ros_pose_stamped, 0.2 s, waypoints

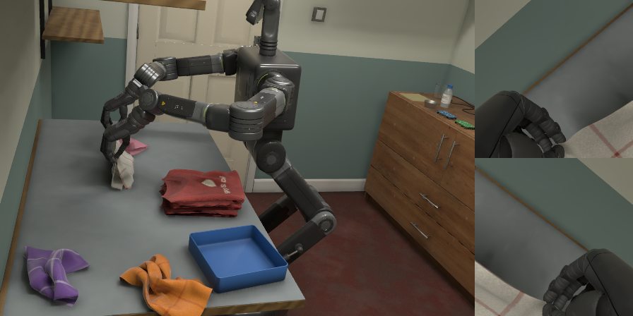R 544 49 113, 0 5 -100, 100 5 0, 0, tips 16 45 121, 20 59 125, 4 59 125, -12 55 122, -28 58 109. L 543 277 114, 0 -5 -100, -100 5 0, 0, tips 16 -46 121, 22 -58 125, 4 -57 123, -12 -54 121, -27 -56 109. Base. Camera 586 1742 784, -26 -88 -40, -96 23 13
right_pose: {position: {x: 0.5440, y: 0.0494, z: 0.1132}, orientation: {x: -0.689, y: -0.725, z: -0.019, w: 0.019}}
right_gripper: {position: 0.0000}
right_thumb: {thumb_x: 0.0161, thumb_y: 0.0450, thumb_z: 0.1212}
right_index: {index_x: 0.0203, index_y: 0.0595, index_z: 0.1248}
right_middle: {middle_x: 0.0045, middle_y: 0.0594, middle_z: 0.1247}
right_ring: {ring_x: -0.0122, ring_y: 0.0553, ring_z: 0.1216}
right_little: {little_x: -0.0281, little_y: 0.0579, little_z: 0.1090}
left_pose: {position: {x: 0.5428, y: 0.2766, z: 0.1143}, orientation: {x: 0.688, y: -0.726, z: 0.018, w: 0.019}}
left_gripper: {position: 0.0000}
left_thumb: {thumb_x: 0.0156, thumb_y: -0.0461, thumb_z: 0.1210}
left_index: {index_x: 0.0220, index_y: -0.0582, index_z: 0.1250}
left_middle: {middle_x: 0.0039, middle_y: -0.0566, middle_z: 0.1234}
left_ring: {ring_x: -0.0123, ring_y: -0.0539, ring_z: 0.1213}
left_little: {little_x: -0.0275, little_y: -0.0559, little_z: 0.1092}
base: {forward: 0.0000, left: 0.0000, turn_left: 0.000}

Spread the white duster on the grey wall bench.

right_pose: {position: {x: 0.5574, y: 0.0502, z: 0.1010}, orientation: {x: -0.692, y: -0.721, z: -0.011, w: 0.028}}
right_thumb: {thumb_x: 0.0173, thumb_y: 0.0533, thumb_z: 0.1179}
right_index: {index_x: 0.0201, index_y: 0.0515, index_z: 0.1219}
right_middle: {middle_x: 0.0038, middle_y: 0.0562, middle_z: 0.1236}
right_ring: {ring_x: -0.0122, ring_y: 0.0553, ring_z: 0.1217}
right_little: {little_x: -0.0280, little_y: 0.0579, little_z: 0.1090}
left_pose: {position: {x: 0.5570, y: 0.2776, z: 0.1019}, orientation: {x: 0.688, y: -0.725, z: 0.007, w: 0.026}}
left_thumb: {thumb_x: 0.0168, thumb_y: -0.0538, thumb_z: 0.1180}
left_index: {index_x: 0.0209, index_y: -0.0492, index_z: 0.1218}
left_middle: {middle_x: 0.0040, middle_y: -0.0557, middle_z: 0.1228}
left_little: {little_x: -0.0274, little_y: -0.0558, little_z: 0.1092}
base: {forward: 0.0000, left: 0.0002, turn_left: 0.000}
